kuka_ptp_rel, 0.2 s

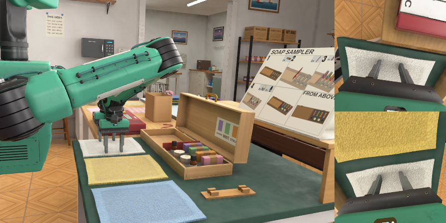R joints 110 -10 -110 102 -75 64 15, 375 169 16, 0 1 -100, -100 0 0, 49. L joints 99 79 -106 138 86 -84 -32, 376 337 15, 0 0 -100, 100 -1 0, 50. Torso joints 455. Base. Camera 153 -957 379, 36 92 -17, 93 -36 5

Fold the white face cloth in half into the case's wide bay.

R: GRIP(44.0)
L: PTP_REL {A1 0.10, A2 0.19, A3 0.09, A4 0.03, A5 0.13, A6 -0.15, A7 -0.15}
L: GRIP(45.1)
